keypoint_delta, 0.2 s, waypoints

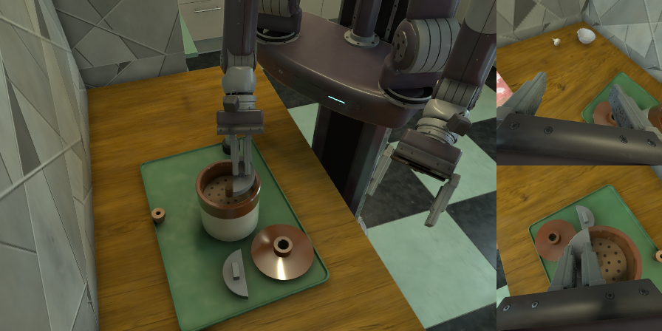R -14 581 528, 3 76 -65, -100 0 -4, 14. L 258 506 378, -49 50 -72, -85 -7 52, 94. Base. Camera 779, 0 73 68, 100 0 0

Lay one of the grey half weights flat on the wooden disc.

R500530499486500500514500501 L500500500 B500500500
